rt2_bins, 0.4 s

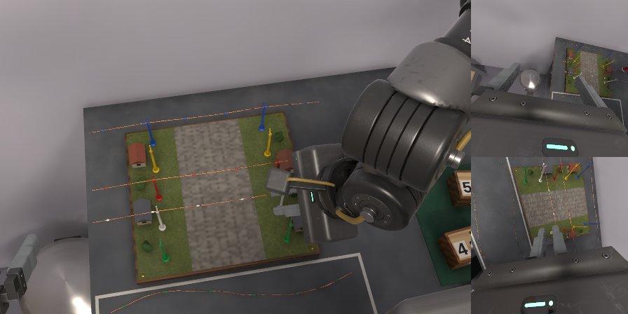R 354 126 1029, 36 35 -87, 93 -5 36, 14. L 328 487 1124, 74 -8 -67, -10 -99 1, 110. Camera 101 256 1675, 45 -11 -88, -22 -98 1

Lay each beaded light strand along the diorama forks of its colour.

0 112 105 149 128 128 128 223 128 128 128 128 128 128 0
